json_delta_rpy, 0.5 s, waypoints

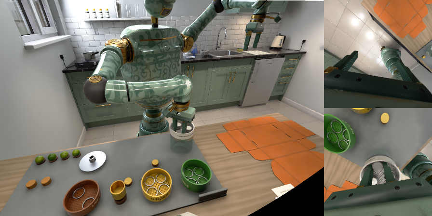R 441 -180 948, 0 0 -100, -94 -34 0, 29. L 424 392 1232, 0 0 -100, 0 -100 0, 110. Base. Camera 781 -557 1366, -66 55 -51, 64 77 -2

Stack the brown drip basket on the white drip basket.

{"right": {"position": {"x": -0.4, "y": -0.3, "z": 8.7}, "rotation": {"roll": 0.1, "pitch": -0.3, "yaw": 0.0}, "grip": 0.31}, "left": {"position": {"x": 0.0, "y": 0.1, "z": -0.1}}, "base": {"forward": 0.0, "left": 0.1, "turn_left": 0.0}}
